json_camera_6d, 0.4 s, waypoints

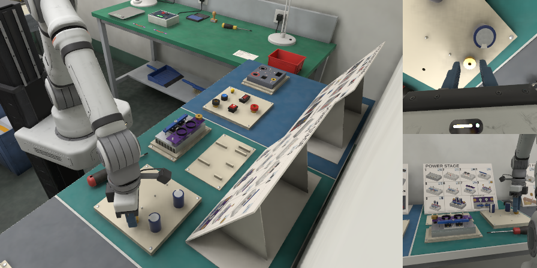R -170 201 722, -3 76 65, 14 65 -75, 36. Camera 671, 3 -76 -65
{"arm": {"position": [-0.170, 0.201, 0.722], "rotation": [0.990, -0.067, 0.126, 0.139, 0.650, -0.747], "gripper": 0.036}}

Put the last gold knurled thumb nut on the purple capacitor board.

{"arm": {"position": [-0.170, 0.208, 0.728], "rotation": [0.991, -0.065, 0.116, 0.131, 0.646, -0.752], "gripper": 0.036}}
